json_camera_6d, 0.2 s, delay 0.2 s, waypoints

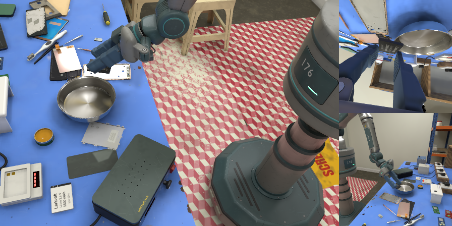R -200 -125 792, -83 39 39, 2 73 -69, 41. Camera 643, 10 -63 -77
{"arm": {"position": [-0.200, -0.125, 0.792], "rotation": [0.557, 0.564, 0.609, 0.018, 0.726, -0.688], "gripper": 0.041}}

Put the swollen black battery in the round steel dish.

{"arm": {"position": [-0.221, -0.061, 0.751], "rotation": [0.563, 0.536, 0.629, 0.075, 0.725, -0.685], "gripper": 0.038}}
